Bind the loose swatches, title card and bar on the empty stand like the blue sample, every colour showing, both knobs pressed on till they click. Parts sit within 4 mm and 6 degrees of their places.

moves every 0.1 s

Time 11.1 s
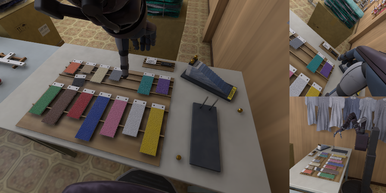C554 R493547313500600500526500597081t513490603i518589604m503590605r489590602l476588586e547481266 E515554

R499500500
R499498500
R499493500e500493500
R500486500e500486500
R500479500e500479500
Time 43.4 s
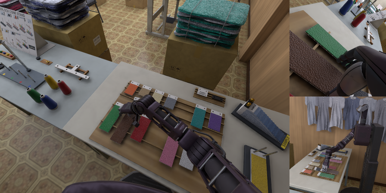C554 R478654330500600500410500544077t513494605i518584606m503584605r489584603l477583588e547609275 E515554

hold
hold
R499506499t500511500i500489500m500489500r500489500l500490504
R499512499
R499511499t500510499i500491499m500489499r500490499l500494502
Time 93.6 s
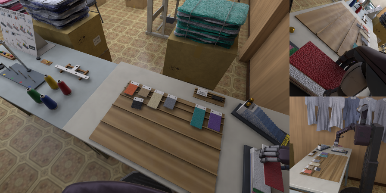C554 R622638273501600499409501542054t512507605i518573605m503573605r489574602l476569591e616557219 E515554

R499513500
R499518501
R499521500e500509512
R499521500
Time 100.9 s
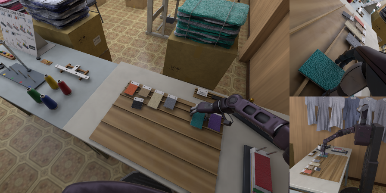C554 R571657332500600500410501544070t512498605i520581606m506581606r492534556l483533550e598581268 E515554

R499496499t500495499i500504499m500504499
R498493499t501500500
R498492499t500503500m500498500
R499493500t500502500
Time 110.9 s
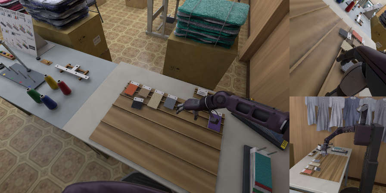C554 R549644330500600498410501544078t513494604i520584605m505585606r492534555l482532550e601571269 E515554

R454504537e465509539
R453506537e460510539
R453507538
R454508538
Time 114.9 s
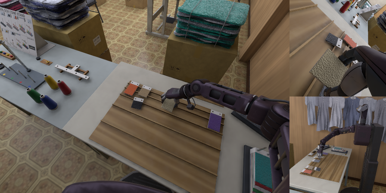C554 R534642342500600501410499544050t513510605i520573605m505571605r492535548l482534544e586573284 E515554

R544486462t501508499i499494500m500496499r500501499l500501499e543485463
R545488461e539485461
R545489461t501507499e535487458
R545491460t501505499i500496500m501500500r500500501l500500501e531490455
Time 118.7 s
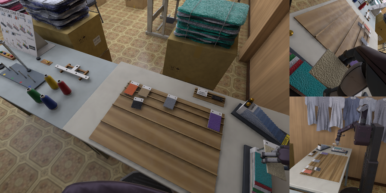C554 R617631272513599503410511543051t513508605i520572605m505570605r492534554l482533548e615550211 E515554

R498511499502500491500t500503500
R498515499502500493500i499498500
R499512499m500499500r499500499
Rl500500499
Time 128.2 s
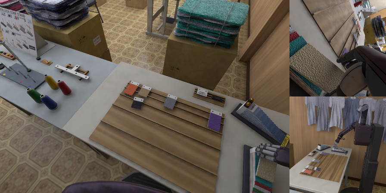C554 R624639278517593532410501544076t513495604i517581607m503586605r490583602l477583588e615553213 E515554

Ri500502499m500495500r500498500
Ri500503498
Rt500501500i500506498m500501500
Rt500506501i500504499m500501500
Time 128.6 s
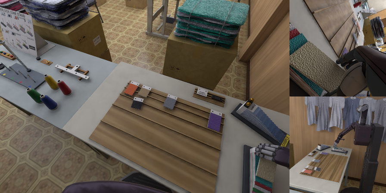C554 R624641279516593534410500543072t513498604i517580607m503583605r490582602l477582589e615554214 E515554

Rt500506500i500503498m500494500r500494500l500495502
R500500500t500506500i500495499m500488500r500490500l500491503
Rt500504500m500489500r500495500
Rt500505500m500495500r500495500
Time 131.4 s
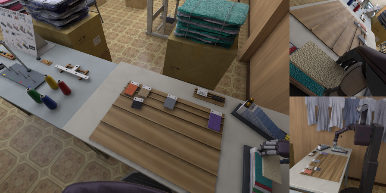C554 R624638279500600500410500543055t513507605i518575607m503574605r489574602l477573592e616559225 E515554

R500502501498498501500
R500505501
R499510500
R499514500
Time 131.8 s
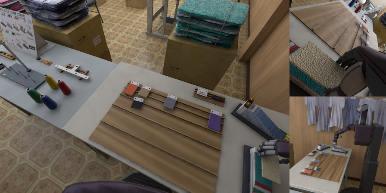C554 R624640279499600498409500541055t514507605i518575607m503574605r489574602l477573592e616561227 E515554

R499517500500500499500
R499517500
R499515500t498510499i500498500
R499511500
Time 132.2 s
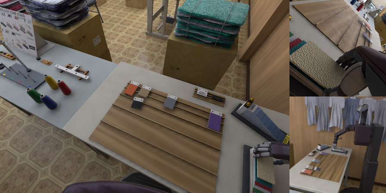C554 R624646279500600498409501541055t514507605i518575607m503574605r489574602l477573592e615564230 E515554

R499506500
hold
hold
Rt499508500i500499500m501496500
R499499501t500503500i500499500m500498500r500499500
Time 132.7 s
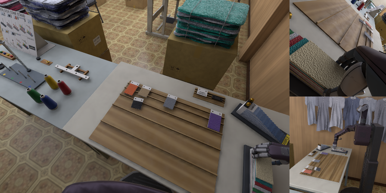C554 R624648279500600498409501541055t513507605i518575607m503574605r489574602l477573592e615565230 E515554

R499498501t500499500i500501500m500501500r500501500l500501500
R499495500t500497500i500503501m500503500r500504500
R499487500t500495500i500504501m500505500r500506500l500503499
R499476500t499490500i500507499m500507500r500507500l500507497
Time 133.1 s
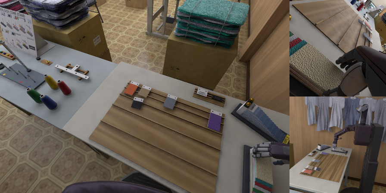C554 R624645279500600498409501541063t513503605i518579607m503578605r489579602l477575591e615564229 E515554

R497467503t499493500i500503499m500505500
R494462507i500502499r500502500l500506498
R483467520i500502499e502486499
R473477534i500503498l500501500
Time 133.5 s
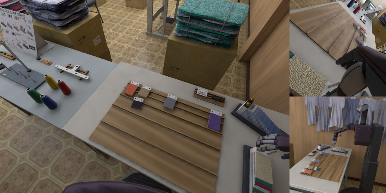C553 R620632284500600498409501541070t512497605i518578607m503581605r489582602l477583589e616558226 E515554

R465489545501501501500i500504498
R462499548i500504498
R462506549501501500500i500504498
R462512548501501500500i500504498
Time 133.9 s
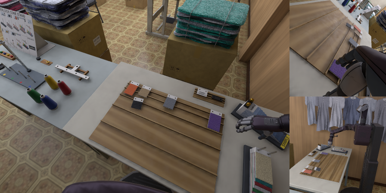C554 R606632303500600499409500542070t512497605i517578607m503582605r489582602l477582589e615561236 E515554

R464519546501501500500i500504498
R465525543501501500500i500504498e487518542
R469533539i500504498e483521541
R474539533501501500500i501503498e480525538
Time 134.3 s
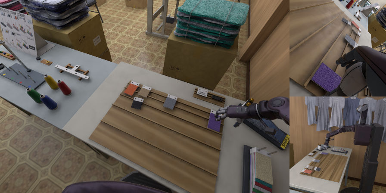C554 R593643319499600499410500543070t512497605i517579607m503582605r489582602l477582589e610568252 E515554

R483539520i501503498e481525527
R490532510i500503498
R496519502i500504498
Ri500504498
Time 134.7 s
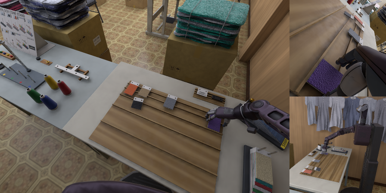C554 R590654324499600499410499543070t512497605i517578607m503582605r489582602l477582589e604576260 E515554

Ri500504498
Ri500503498
Ri500503498
Ri500503498
Ri500504498
R500499499i501504498
Ri501504498
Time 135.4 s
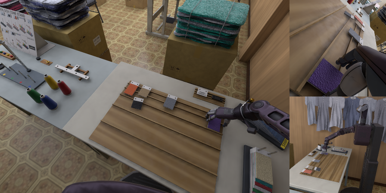C554 R590654324499600500410499543070t512497605i517578607m503582605r489582602l477582589e604576260 E515554

Ri500504498
Ri500504498
Ri500504498
Ri500503498
Ri500504498
Rt500498500i501506498m500501500r500494500l500499501
Rt500495499i502508498m501504500r500471493l502483504
Rt500493499i502510498m502507500r501455474l505459495
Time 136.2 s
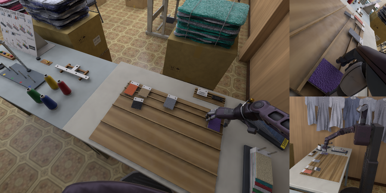C554 R590654323499600500410499544077t512494604i518583606m504584605r489563599l478572592e604576260 E515554

Rt500494499i502508498m502507500r502462459l506453473
Rr502481462l503470461
Rr500496481l501490469
Rr501500493l500500484
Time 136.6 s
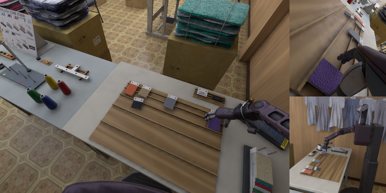C554 R590654323499600500410499544081t512490603i520589604m505590605r491534559l482532554e604576260 E515554

Rr500500497l500500496
Rr500500498l501500498
Rr500500498
Rr500500499
hold
Rl500501499
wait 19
R499504500t500505501i500496501m500497500
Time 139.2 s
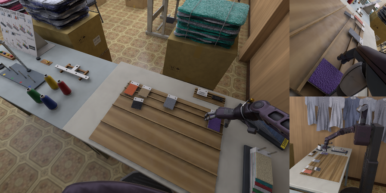C554 R590654323499600500410499544081t512490603i520589604m505590605r492534556l482533550e604576260 E515554

R499508500t500508501i500493501m500495500
R499508500
R498505500i500496500m500495500
Rt500502500i500499500m500499500
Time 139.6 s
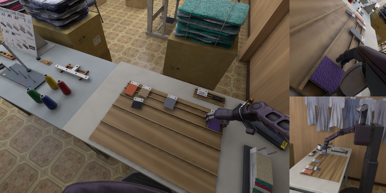C554 R590657324499600500410499543073t512497604i520582605m505584605r492534556l482533550e603578261 E515554

Rt500506501i500497500m500497500r500500499l500500499
Rt500499500i501500500r500499500l500500499
Rt500498500i500501500r500500501l500500501
Ri500501500r500500501l500500501
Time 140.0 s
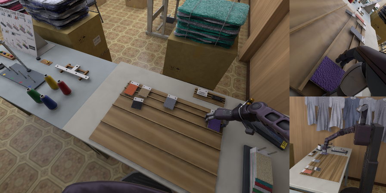C554 R590657324499600500410499544070t512499605i520581605m505582605r492533555l482533550e603578261 E515554

R499500499t500506500i500490500m500489500
Rt500503500i500499500m500499500r500500499l500500499
Rt500508501i500498501m500498500r500500498l500500498
R499500500t500504500i500496500m500495500r500500499l501500500
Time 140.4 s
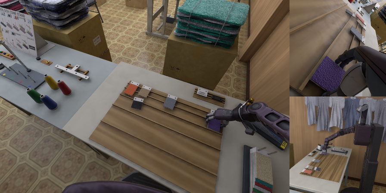C554 R590657324499600500410499544064t513502605i520578606m505578606r492534555l482533550e603578261 E515554

Ri500497500m500495500l500500501
Ri500499499m500495499r500500501l500500501
Rt500498500i500498500m500500499
hold
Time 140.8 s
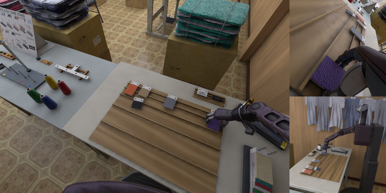C554 R590657324499600500410499544057t513504605i520574606m505573605r492534555l482533550e603578261 E515554

Rt500501500i500501500m500499500
Rt500507500i500499500m500497500r500500499l501500499
Rt501511500i499497500m500495500r500500497l501500498
R499497499
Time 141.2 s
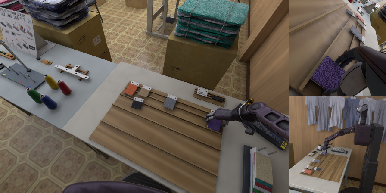C554 R590657324499600500410499544055t513505605i520573606m505573605r492534554l482533549e603578261 E515554

R500488498t500508500m500494500l501500498
R502477494i500496500r500500498l501500498
R508467484r500500498
R514462473r500500498l500500498
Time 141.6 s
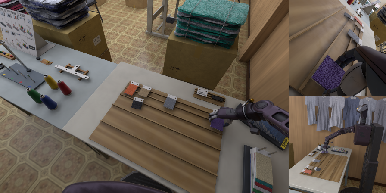C554 R591650321500600500410500544055t513506605i520573606m505572605r492533552l483533547e607573256 E515554

R519464462e522472460
R522469456i500497500r500500498l500500498
R524476452
R525481451
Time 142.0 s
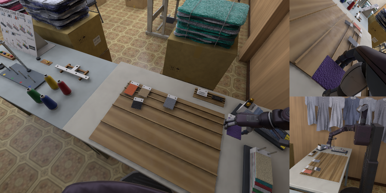C554 R600637305500600500410500544055t513506605i520573606m505572605r492533550l482533545e614563240 E515554

R525485450r500501498l500501499
R526488450499499501500
R526492450
R525497452
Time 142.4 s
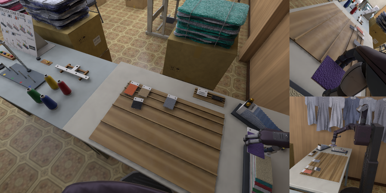C554 R611633286499600500410499543055t513506605i520573606m505572605r492534548l482534544e616557223 E515554

R520502461
R514505473m500495499r499501499l500501499
R506505486
hold
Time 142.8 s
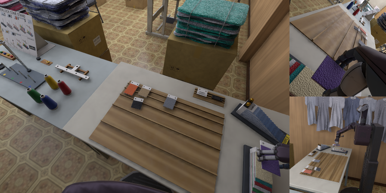C554 R617634274499600500410499543055t513506605i520573606m505572605r491535547l482535543e616555217 E515554

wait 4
R499500501
hold
hold
Rt499509500r500501500
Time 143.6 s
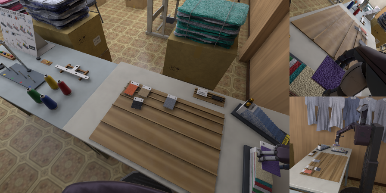C554 R617634274499600499410499543055t513506605i520573606m505572605r491535547l482535543e616555217 E515554

hold
hold
R501499498501499499500
R504499496502499499500
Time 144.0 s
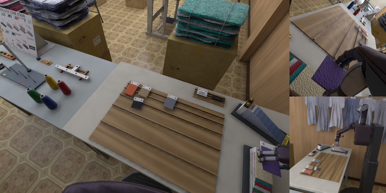C554 R618634273499600500409499542055t512506605i520573606m505572605r491536547l482535543e616555217 E515554

R505500494503499498500
R505501494503499498500
R503502496
R502503498
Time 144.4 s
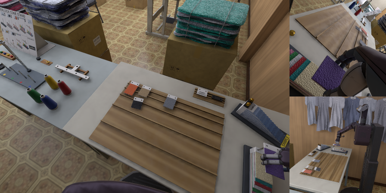C554 R620635271501600503409500541055t512506605i520573606m505572605r491536547l482535543e615554215 E515554

R500504500
R499505500
R499506500
R499505500
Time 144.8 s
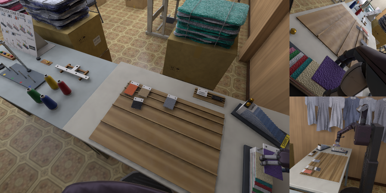C554 R620637271501600503409500541054t512506605i520573606m505572605r491536547l482535543e616555216 E515554

R499503500
hold
hold
Rt501509500
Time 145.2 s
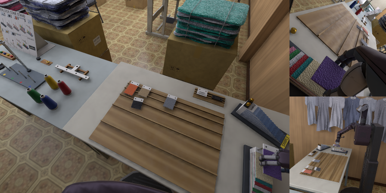C554 R620638271501600503409500541054t512506605i520573606m505572605r491536547l482535543e616555217 E515554

R499500501501500500500
hold
R499499500
R499499500
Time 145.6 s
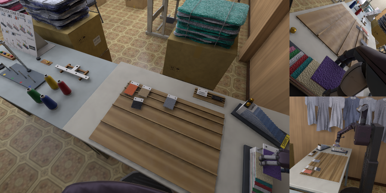C554 R620638271501600504409499541055t513506605i520573606m505572605r491536547l482535543e616555216 E515554

R499496500
R499492500
R499490500
hold
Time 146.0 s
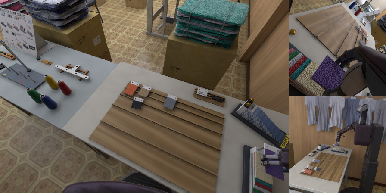C554 R620635271501600504409499541055t513506605i520573606m505572605r491536547l482535543e615554215 E515554

hold
hold
R499499501499500500500
R499500501
R499502501
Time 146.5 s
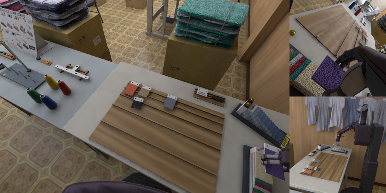C554 R620635271501600504409499541055t513506605i520573606m505572605r491536547l482535543e615554215 E515554

R499505500
R499506500
R499506500
hold
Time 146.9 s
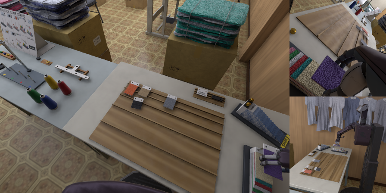C554 R620637271501600503409499541055t513506605i520573606m505572605r491536547l482535543e615555216 E515554

R499501500
hold
hold
R499494500
R499490500
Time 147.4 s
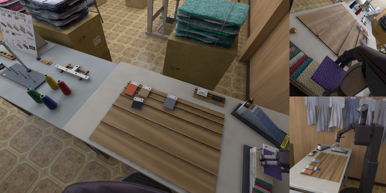C554 R620637271501600503409500541055t513506605i520573606m505572605r491536547l482535543e615555216 E515554

R499491500
hold
hold
hold
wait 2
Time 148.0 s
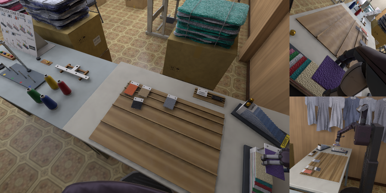C554 R620635271501600503409499541055t513506605i520573606m505572605r491536547l482535543e615554215 E515554

R498502501
R499504501
R499506500
R499506500
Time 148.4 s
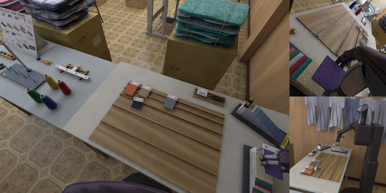C554 R620637271501600503409499541055t513506605i520573606m505572605r491536547l482535543e615555216 E515554

R499504500
hold
hold
hold
R499494500
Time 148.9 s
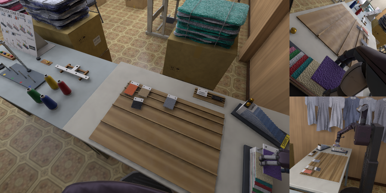C554 R620638271501600503409499541055t513506605i520573606m505572605r491536547l482535543e616555217 E515554

R499489500
hold
R499496501
hold
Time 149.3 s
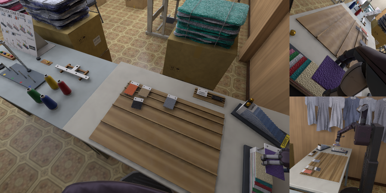C554 R620635271501600503409500541055t513506605i520573606m505572605r491536547l482535543e615554215 E515554

hold
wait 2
R498500500
R498502500
R499504500
